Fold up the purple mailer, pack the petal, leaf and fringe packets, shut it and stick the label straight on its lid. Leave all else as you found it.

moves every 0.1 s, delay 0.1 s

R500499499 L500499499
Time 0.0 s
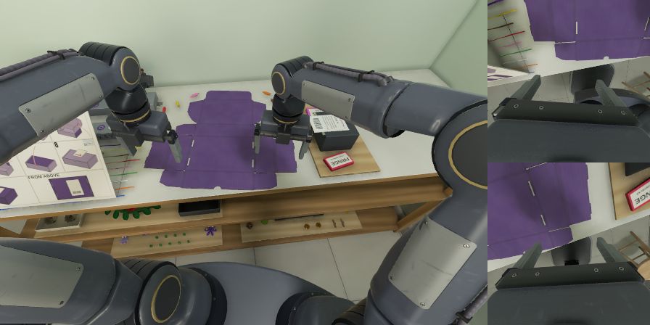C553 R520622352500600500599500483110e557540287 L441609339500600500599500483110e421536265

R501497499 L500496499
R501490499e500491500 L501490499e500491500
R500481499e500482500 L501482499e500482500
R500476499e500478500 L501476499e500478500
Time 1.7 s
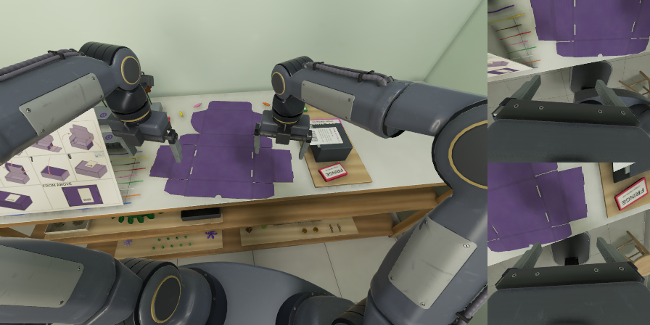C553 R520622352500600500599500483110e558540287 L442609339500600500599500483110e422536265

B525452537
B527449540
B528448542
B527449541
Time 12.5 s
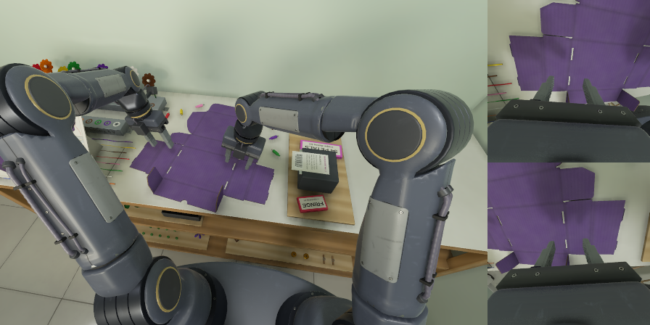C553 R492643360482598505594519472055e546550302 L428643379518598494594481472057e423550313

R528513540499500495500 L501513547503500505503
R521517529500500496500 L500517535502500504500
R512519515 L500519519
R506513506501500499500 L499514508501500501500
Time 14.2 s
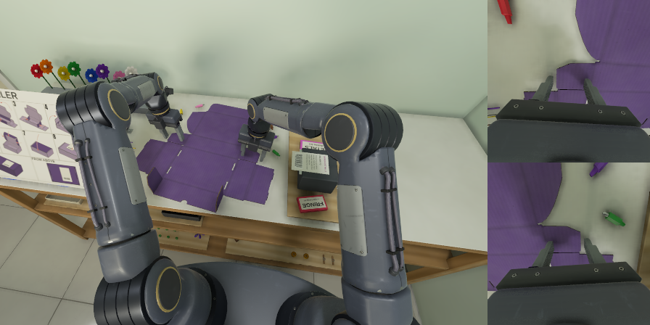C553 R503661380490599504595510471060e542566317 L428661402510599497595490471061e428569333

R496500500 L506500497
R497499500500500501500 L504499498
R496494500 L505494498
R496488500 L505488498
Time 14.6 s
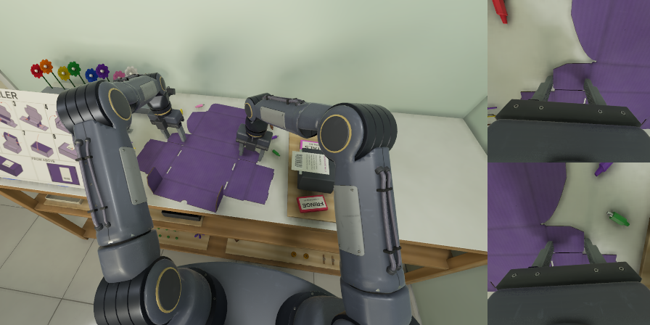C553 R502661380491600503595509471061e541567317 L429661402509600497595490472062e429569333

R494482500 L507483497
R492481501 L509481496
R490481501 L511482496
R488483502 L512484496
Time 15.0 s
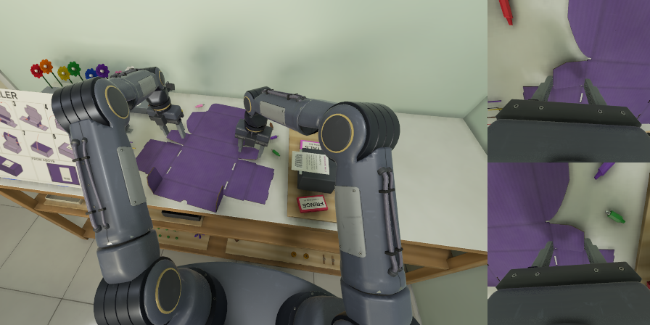C553 R501655380491600503595509471061e541565316 L430655401509600498595491472062e429565331

R489487502 L512488496
R492493501501500503500 L509493497499501498500
R503499497502500507500 L498499500498501493500
R514505494504499512500 L487505504497500488500
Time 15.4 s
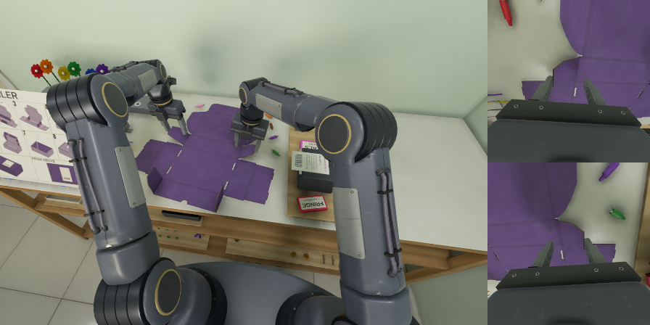C553 R498650381491600503595510471061e539564315 L433650401509600497595491471062e431563329

R515515495505500515500 L486516504496500485500
R510521496505500515500 L492522501496500485500
R505516498503500510500 L496517500497500490500
R501505499501500505500 L500505499499500496500
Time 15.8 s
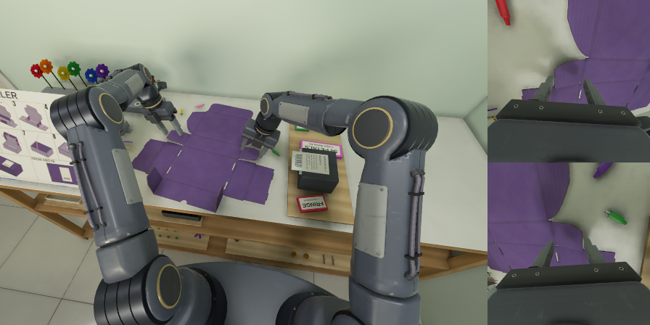C553 R503656380471595509591530473060e553562314 L428656402529595491591470472060e422574334

hold
hold
L500499499500500500500
hold
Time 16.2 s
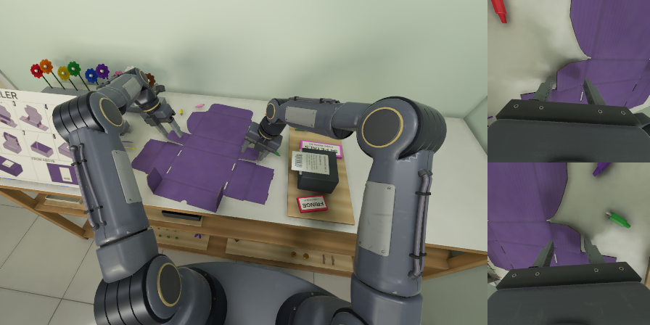C553 R503658379467594510590534473060e556563315 L428658402532594490590466473060e421576334

R500499499 L502499499
R496500500 L506498498
R491500502501500501500 L510497497500500499500
R492499502 L509497497
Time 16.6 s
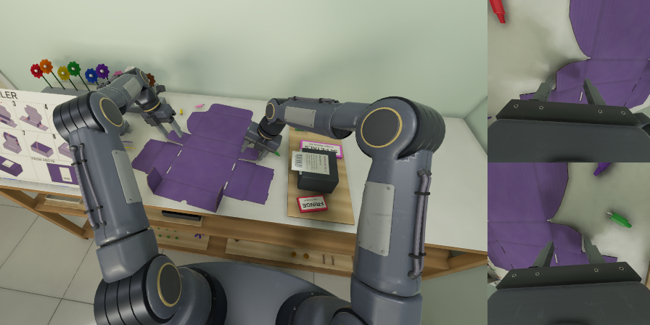C553 R502658380467594510590534473060e555563315 L429658402533594490590466473060e421576334

R495497501 L506497497
R495494500500500501500 L506494497
R496490500 L505490498499500499500
R495487501501500502500 L507488497499500498500
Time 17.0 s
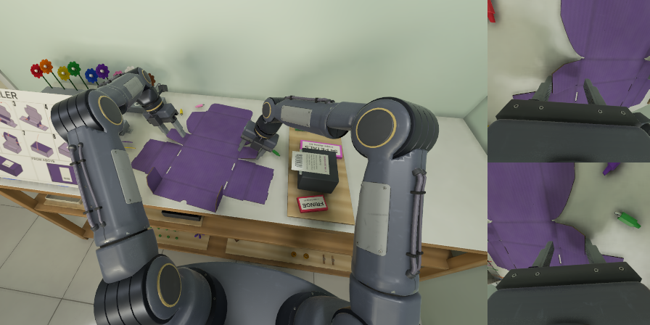C553 R499657381467594510590535473060e554564315 L431657401533594490590465473061e422574334

R492486502501500502500 L509487496500500498500
R488484503501500503500 L514484495499500497500
R485484503501500504493 L516483494499500496493
R485486504501500504500 L516486495499500496500
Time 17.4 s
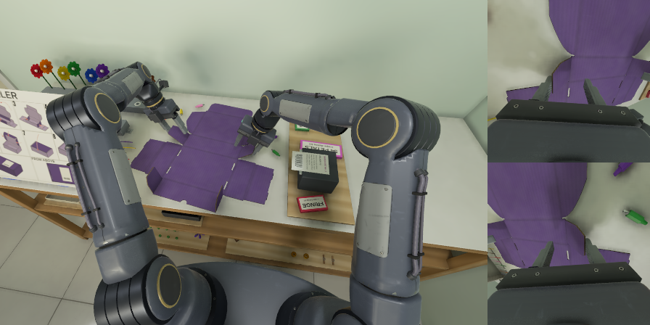C553 R495651382464593511589538473060e553562314 L435651400536592489589462473061e422572332

R485488504502500504486 L515488494499500496485
R484492504502500505500 L516492494499500496500
R483496504502500506487 L518495494499500495479
R484501505502500506500 L519501494498500494500
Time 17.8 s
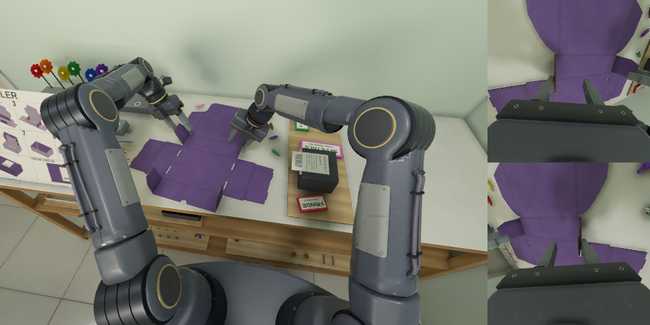C553 R488646384458590513586544474046e552563315 L442646398542590488586456474050e423569331

R484504505502500506500 L518504493498500494500
R483507504502500506500 L518508493498500494500
R484510504502500506500 L517510494498500494500
R487513503502500506500 L514513495498500495500
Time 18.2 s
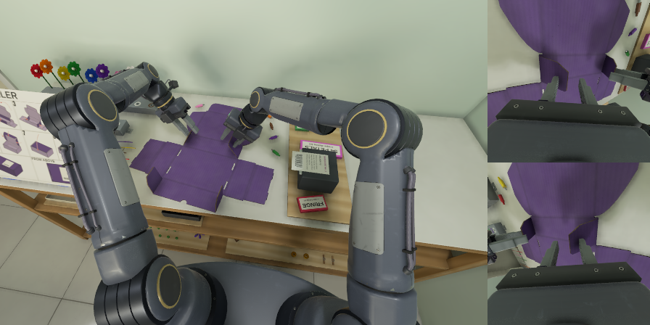C553 R481648386450585515582552475040e551567318 L450648396550585485582448475040e422569331

R490515502501500504500 L512515496499500496500
R493514501501500502500 L508514496
R495511501 L505511497500500499500
R498506499 L503505498
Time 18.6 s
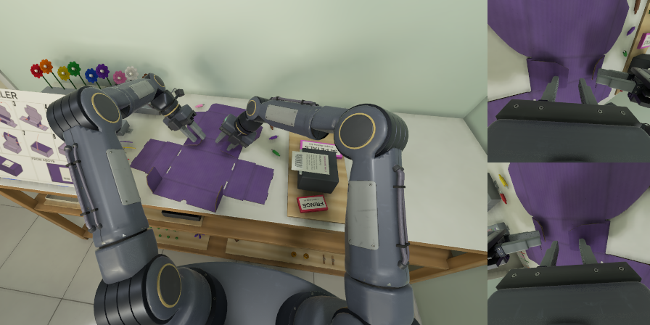C553 R476654388445582517579557476040e550572321 L455654394555582483579443476040e422572332

R501500499 L501499499
R507489497499500499500 L495489501501500502500
R514477495499500496500 L488477503501500504500
R522472492498500492500e503480488 L479472505503500508500
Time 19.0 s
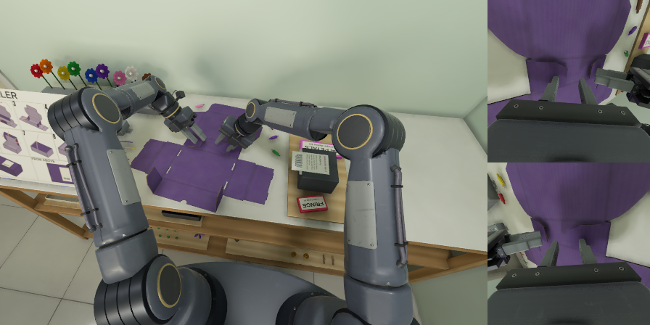C553 R476654387446582516579557476040e551572321 L454654394554582484579443476039e422572332

R527476490496500488506 L474476506504500512506
R527478490495500485500 L474477506504500515500
R522478487495500484524 L476478502505500516525
R518482476496500487500 L473482490504500514500
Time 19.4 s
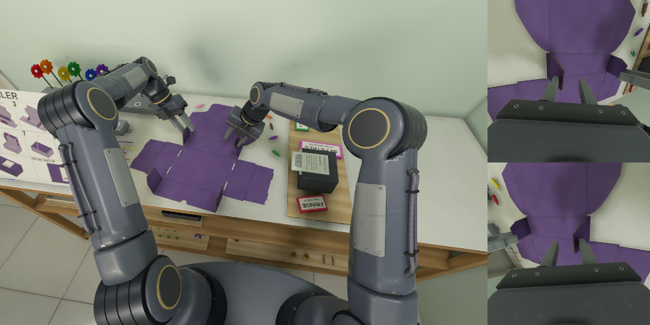C553 R486644384460591512587542474040e550563315 L444644397540591488587458474040e424566329

R515486464497500490531 L469487478503500510530
R512490459498500492500 L469490472503500507500
R511493458498500493525 L469492471502500507525
R513499458498500494500 L467498472502500507500
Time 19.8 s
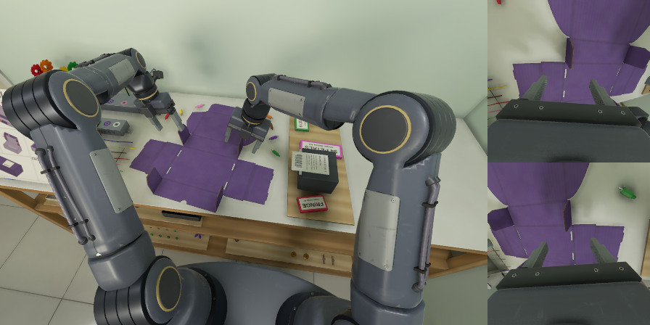C553 R493638371476597508593526472085e549553305 L431638390524597493593475472085e423556319

R516507461498500494507 L466507476502500506507
R520521471498500494500 L469521487501500506500
R522533482498500495500 L474532498501500506500
R521534490498500496500 L480534503501500504500
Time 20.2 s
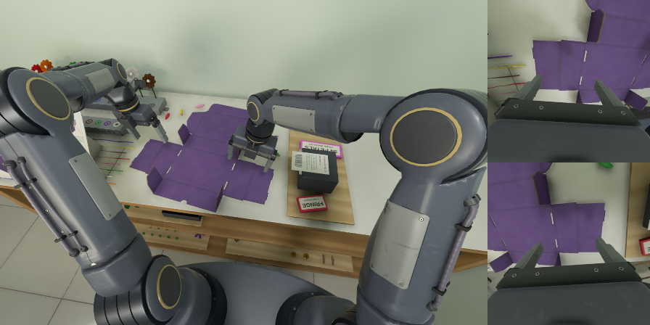C553 R500641356485599506594516471106e551546298 L416641381515599496595484471106e420552313

R515526494499500497500 L485526503501500503500
R509515496499500498500 L492514501
R505506498 L497505500
hold
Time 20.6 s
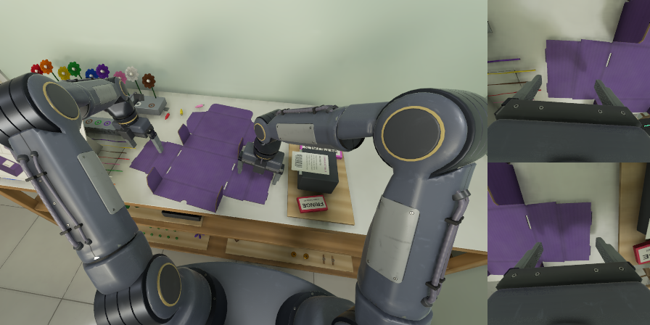C553 R506653352490599503595511471106e550548300 L409653382511599497595489471106e418556317

R501500499
L501499499
hold
R500501499 L501501499
R499508499 L501508499
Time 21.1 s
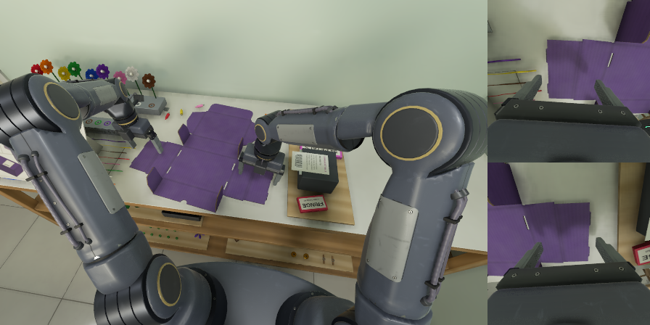C553 R507654352490599503595511471106e550548300 L409654382510599497595489471106e418556317

R499516498 L500516498
R499517499 L501517498
R499513499 L502512498
R498506500 L503506498
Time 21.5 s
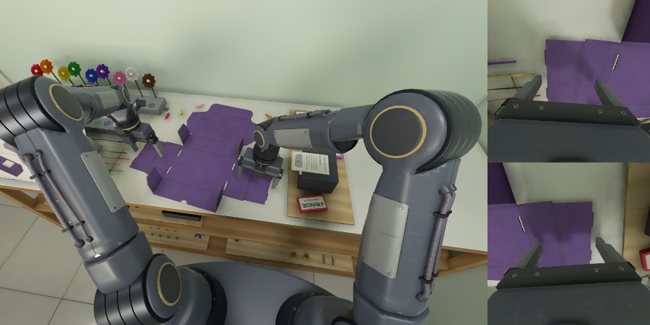C553 R506659352490599503595511471106e549550303 L409659382510599497595489471106e417558319

R497501500 L504501497
R494500501 L506500497
R493500501 L508500497500500500500
R495500501
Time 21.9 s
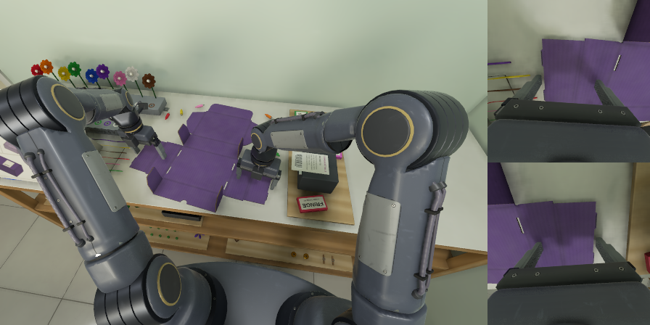C553 R505661353491600503595510471106e547551304 L410661381510599497595490471106e418558319

R497499500 L504499498
R497495500 L504494498
R496489500 L505488498
R494483501 L507483498
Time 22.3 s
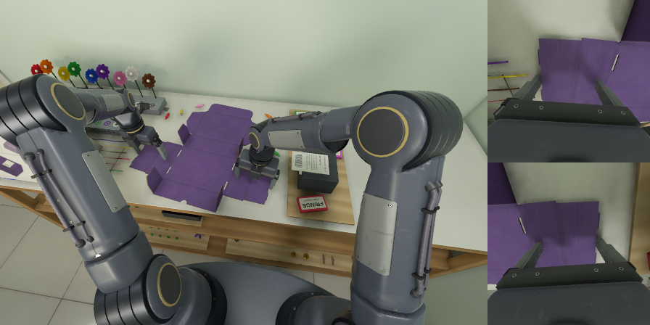C553 R504661353491600503595509471107e546551304 L411660381509600497595491471107e419557318

R491480502 L509481497
R488479503 L513481495
R485480503 L516482495
R484483504 L517485494
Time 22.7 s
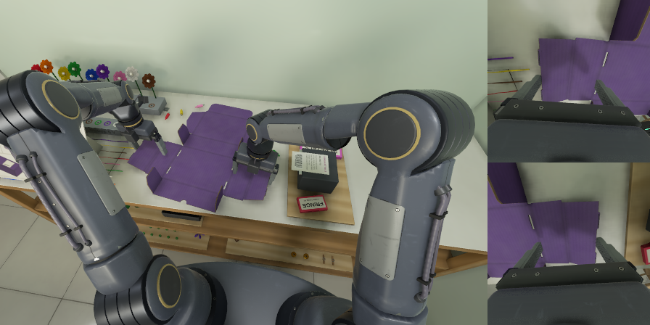C553 R502653353491600502595509471108e546549301 L413653380508600498595492471107e420554315

R483487504 L518488494
R484491504 L517492494
R488494503 L513494496499501497500
R502495498502499505500 L499495500498501495500
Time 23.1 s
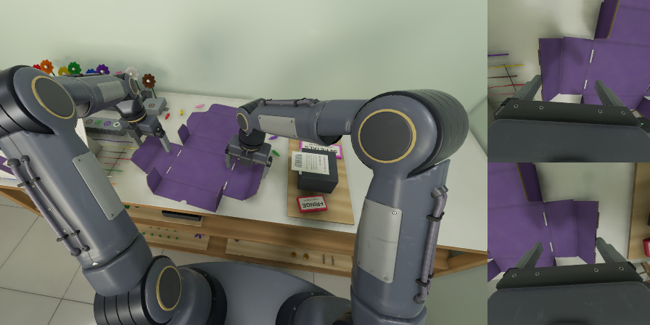C553 R497647355492600502595509471107e543549301 L419647379508600498595492471107e422550312

R516497494503499508500 L485497504498500492500
R525507492503500510500 L476508506497500490500
R524519491503500510500 L477519506497500490500
R515523494503500509500 L485523504498500492500
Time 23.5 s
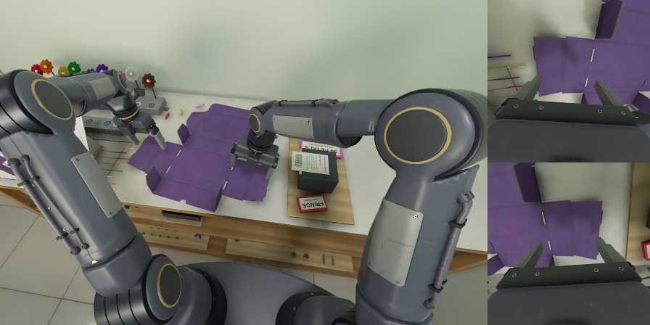C553 R502647354483598505594518472106e551547298 L414647380517598495594482471106e418554315

R505518498502500506500 L496518501499500495500
R501510499501500503500 L501510499500500497500
L501503499500500499500
R500500498
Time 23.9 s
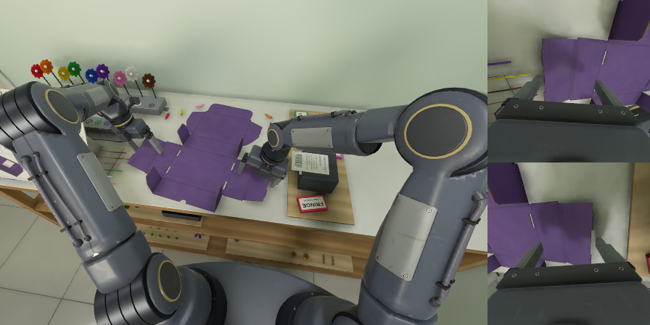C553 R505655352474596508592528472106e558548300 L410656381526596492592472472106e413561319

hold
hold
hold
R494501501 L505500498
R488501502 L510501496
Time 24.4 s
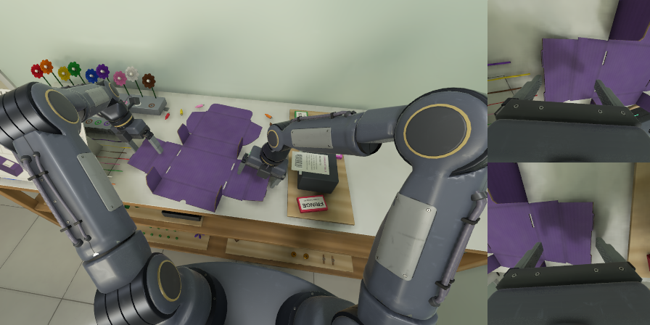C553 R505656352474596508592528472106e558548300 L410656381526596492592472472106e413562320

R490497502 L509497496
R494490501 L506490497
R494484501501500502500 L507484498500500499500
R493479501501500503500 L508479497499500497500
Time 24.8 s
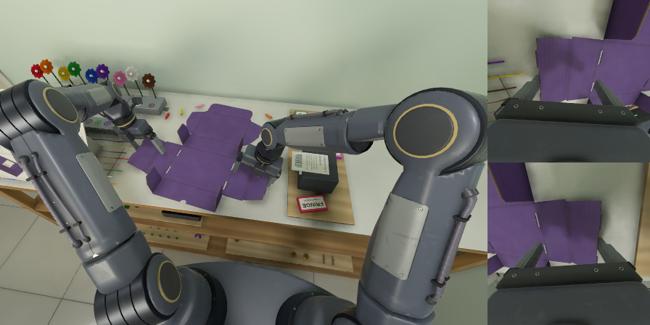C553 R501654353474596508592527472106e555549301 L413654380526596492592473472106e415560318

R490474503501500504500 L512473495499500496500
R485472504502500504500e505497495 L516471494499500496500
R483473504502500505500e504498496 L519472494498500495500
R482476505502500506500 L520476493498500494500
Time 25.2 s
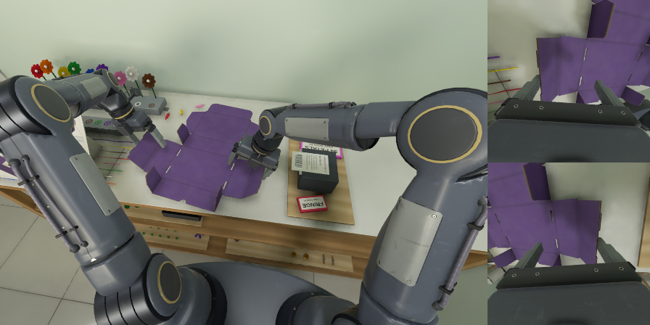C553 R497644355470595510591532473106e557547297 L417644379530595491591469472106e416556315

R480480506502500506500 L520480493498500494500
R479482506502500505500 L522482492498500495500
R476485506501500504500 L526485491499500496500
R475489507501500503500 L527488491500500497500
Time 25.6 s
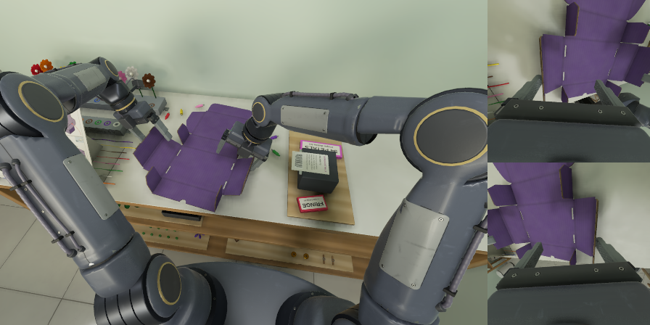C553 R488635357462592512588540473106e556546297 L426635376538592488588460473106e417552311

R475493507 L527493491
R477496506 L524495492
R485498504500500501500 L516497494
R495500501
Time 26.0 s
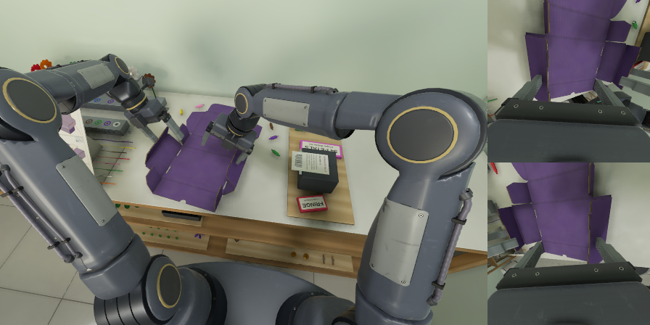C553 R477631361460591513587542474106e549548300 L437631373540591488587459473106e419548307

R511501496500500499500 L492501502500500501500
R524501492499500497500 L478501506501500503500
R531501490498500494500 L470501508502500507500
R532500489497500491500 L469499509503500509500
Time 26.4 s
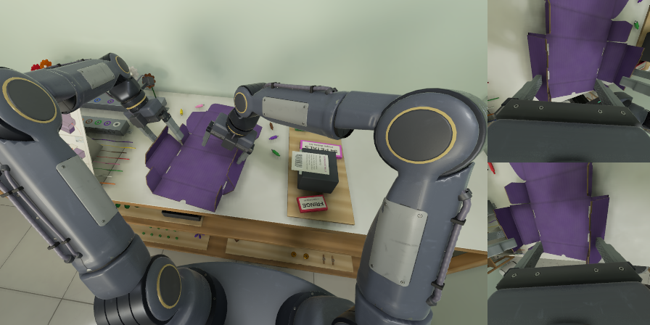C553 R480631360462592512588539473106e551547299 L434631374538592489588461473106e419549308

R525493492498500491500 L477493507503500509500
R517488494498500493500 L485488503502500507500
R509490496 L493489501501500504500
R504494498499500498500 L497494500
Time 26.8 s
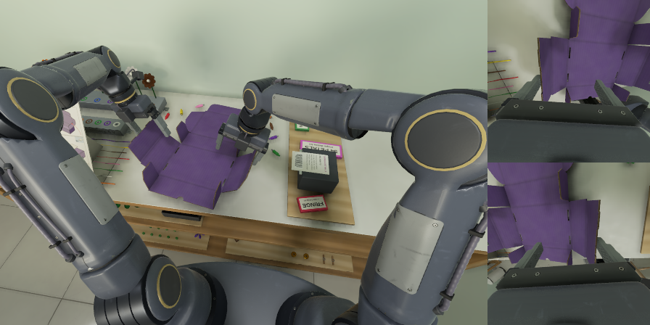C553 R491629356474596508592528472106e552544295 L423629377526596492592473472106e420549308

L500498500
hold
hold
hold
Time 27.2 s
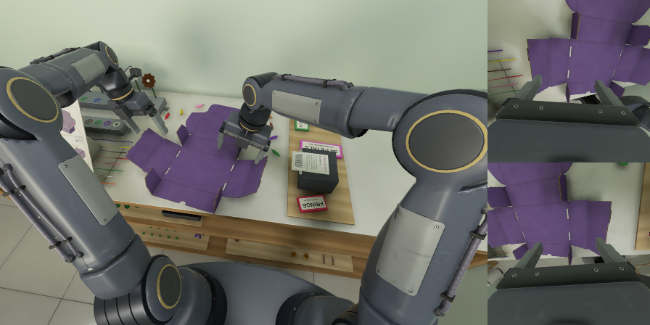C553 R491628356476597507592526472106e552544294 L422628378525597492592474472106e420549308

R496501501503494500500 L501500495501506501500
R490503502505488500500 L501501492502511501497
R485504503506483499500 L501501490503515501500
R481504505507478499497 L500502488503517502500
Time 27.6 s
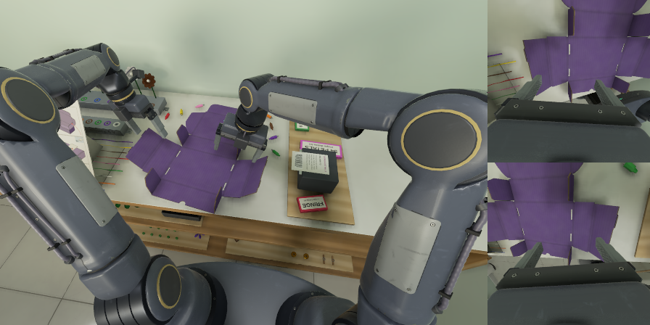C553 R488629357475596509595526484106e551545295 L422629376523597492589475461106e420548307

R476506506509473499500 L500504484504522502500
R473507507511469499500 L501505481505527503494
R471507507512467499500 L501505480505530503500
R471507508511467500500 L500505480505530503497
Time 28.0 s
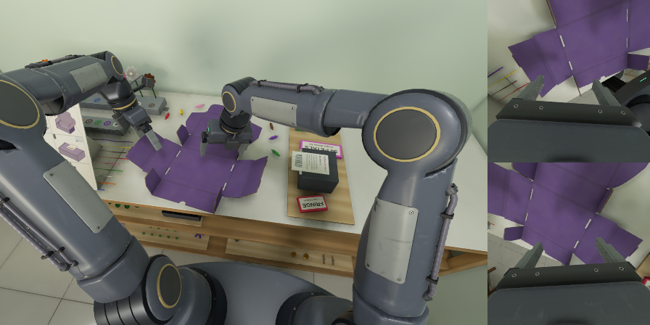C553 R477632360473596511593523530103e547549301 L423631369516598491570482430097e419545302

R471508508511467499500 L500505480505530503500
R471508508512467499500 L501505479504530503497
R471508507512466499500 L501505479504530503500
R472510507511468499497 L500505480505530503497
